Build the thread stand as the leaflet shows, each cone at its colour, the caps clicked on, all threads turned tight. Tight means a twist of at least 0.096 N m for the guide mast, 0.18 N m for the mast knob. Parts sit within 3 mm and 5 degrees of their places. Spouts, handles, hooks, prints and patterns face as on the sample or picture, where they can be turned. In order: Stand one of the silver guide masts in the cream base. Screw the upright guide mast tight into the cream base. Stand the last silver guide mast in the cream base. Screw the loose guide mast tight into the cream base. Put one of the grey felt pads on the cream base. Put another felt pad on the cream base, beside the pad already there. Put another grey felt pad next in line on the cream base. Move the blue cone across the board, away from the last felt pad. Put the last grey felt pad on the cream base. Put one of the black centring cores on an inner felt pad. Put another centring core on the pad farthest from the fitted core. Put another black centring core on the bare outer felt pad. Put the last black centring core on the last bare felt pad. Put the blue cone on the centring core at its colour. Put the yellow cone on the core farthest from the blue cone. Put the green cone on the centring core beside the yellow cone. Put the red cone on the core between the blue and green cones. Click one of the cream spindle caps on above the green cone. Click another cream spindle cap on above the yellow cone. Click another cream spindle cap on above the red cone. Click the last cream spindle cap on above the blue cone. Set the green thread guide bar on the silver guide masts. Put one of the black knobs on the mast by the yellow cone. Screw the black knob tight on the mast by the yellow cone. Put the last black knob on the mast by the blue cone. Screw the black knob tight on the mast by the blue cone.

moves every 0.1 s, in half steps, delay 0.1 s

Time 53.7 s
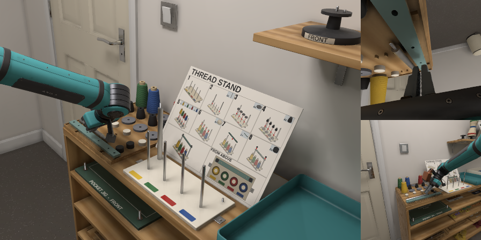C528 R430655516453571553426501433005

hold
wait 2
R500500500
hold
hold
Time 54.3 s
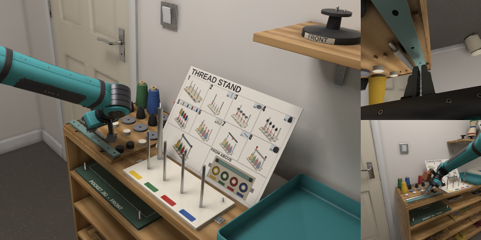C528 R430655516453571552426500433005

hold
R499506499
R499514499500498500500
R497524497
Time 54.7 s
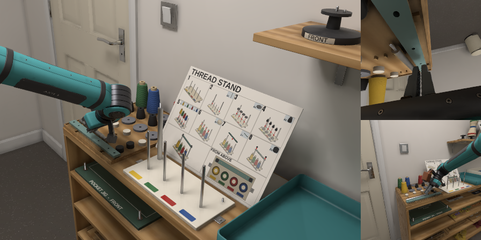C528 R430656516453571552426500433005

R497526497
R496524499
R496518499
R496510496
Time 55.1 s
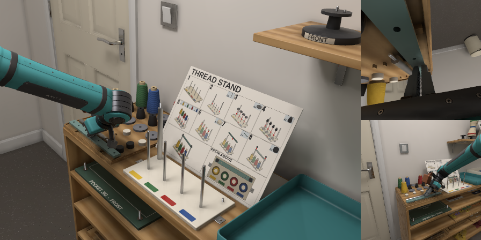C528 R430660516452571552427500432005

R494508495
R491506492
R490504493
R490494493
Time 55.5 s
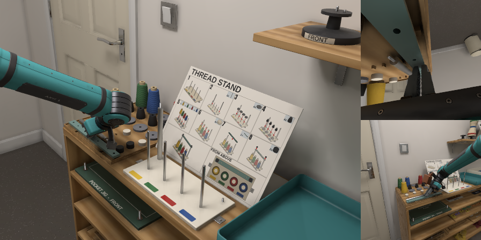C528 R429660515452570553426500432005

R491484495
R494476497
R496474499
R499482499
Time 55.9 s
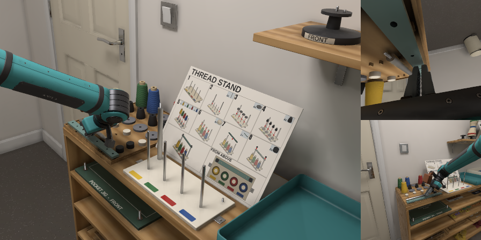C528 R428658515452571552427500432005

hold
hold
hold
R499492501
R499486504
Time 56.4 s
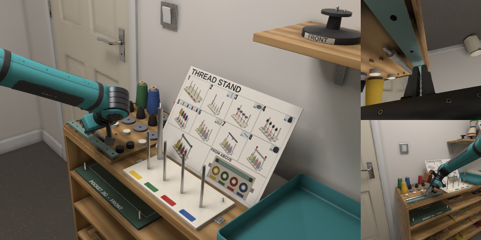C528 R428657515452571552427500432005

R501482520
R504482534500500500516
R508486551500502500500
R509488558
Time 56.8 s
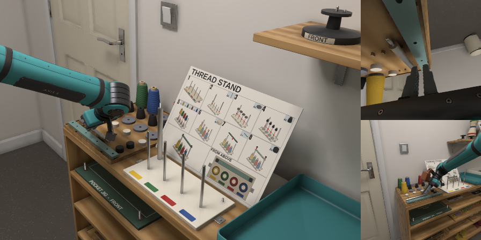C528 R429654519452571552427500432020

R508494551
R506500538
R502502521
hold
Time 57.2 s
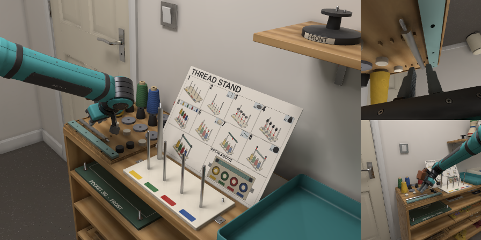C528 R431654527452571552426500433021

hold
hold
R499502499
R499510499
R497522500
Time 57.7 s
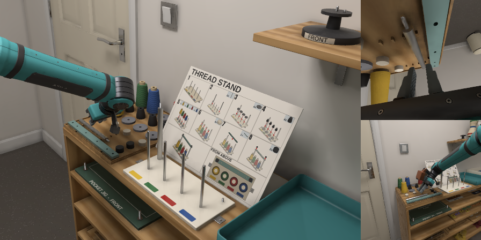C528 R431654528452571552426500433021

R497534500
R497540500
R500540500
R500528500
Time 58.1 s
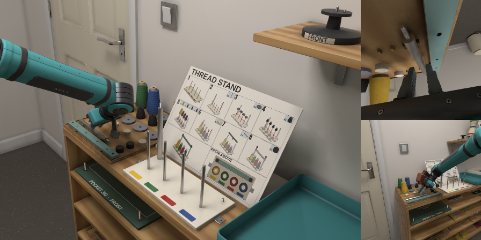C528 R430659528452571552426500433021

R499518499
hold
hold
hold
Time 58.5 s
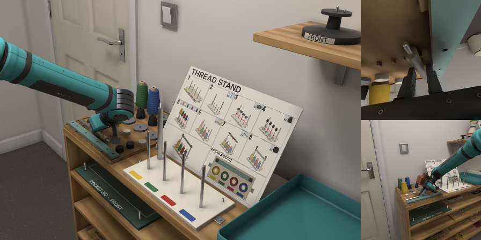C528 R430664528452571552426500433021

R499498499500500500487
hold
R499498499
hold
R499496499
R500488497
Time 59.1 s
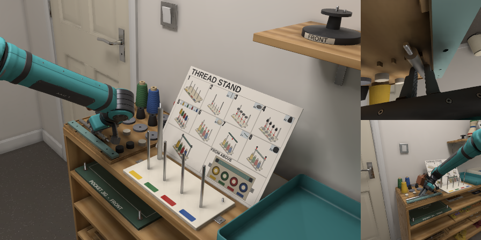C528 R430664528452571552426500433015

R503474494499502499500
R513452482496502496500
R527430470491502492500
R544410451484502485500
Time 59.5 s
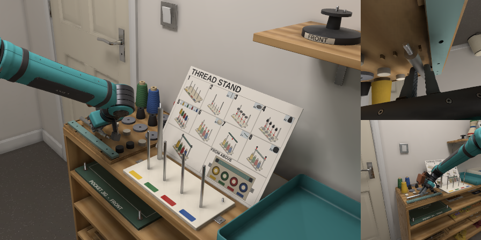C528 R432659526454572552425500433015

R561400437478504480500
R575396422472506475500
R586398411468506472500
R592398405465506470500
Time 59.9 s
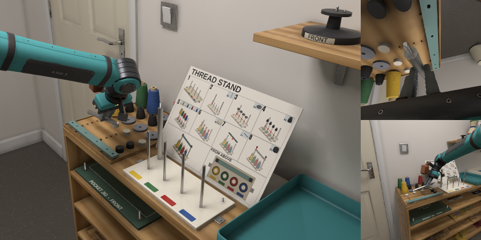C528 R443642515464583542424500435015

R595400402463506469500
R597404401462508471500
R601408401463508473500
R606420398464506474500
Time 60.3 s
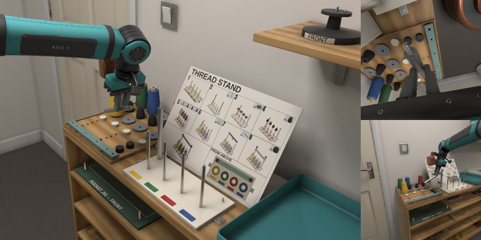C528 R460625498481595524421500438015

R612434397467506474500
R621454396468506476500
R625472396466506475500
R630494396461506472500
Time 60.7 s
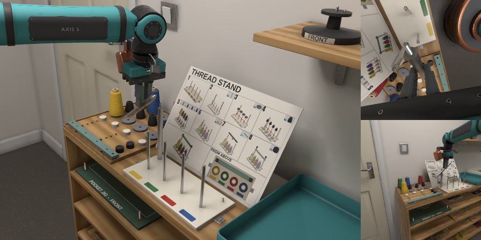C528 R480614481496600506419500442015

R629512398456506469500
R625526402451508466500
R620534405450508466500
R613538412452508468500
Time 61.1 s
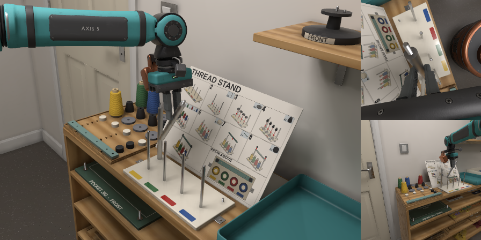C528 R502617463513597479416500446015

R608540420454506471500
R604542423456506473500
R600542427459506475500
R588540434462506478500
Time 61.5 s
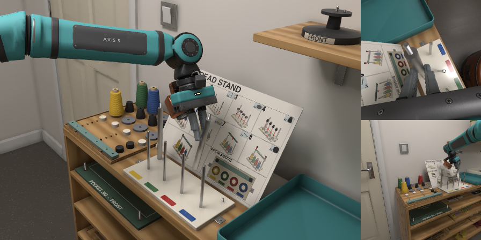C528 R521624449527584454414500449015

R573536445469504482500
R548530463477502487500
R528524479
R510516490495500497500
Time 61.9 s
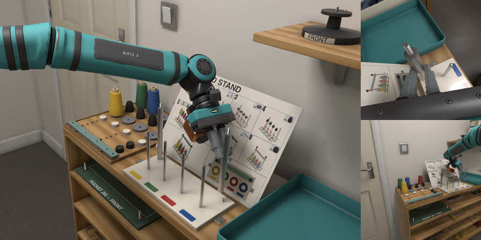C528 R534630440533572439412500452015

R502510496
R498504499498500499500
hold
hold
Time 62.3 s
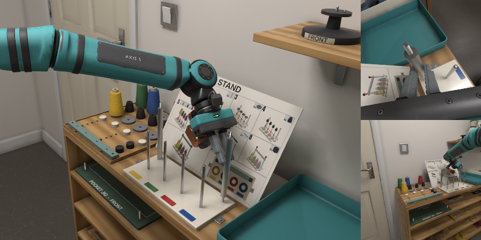C528 R535632439534571438412500452015

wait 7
R497496501
R496500503
R496502503
R497506501
R497508501
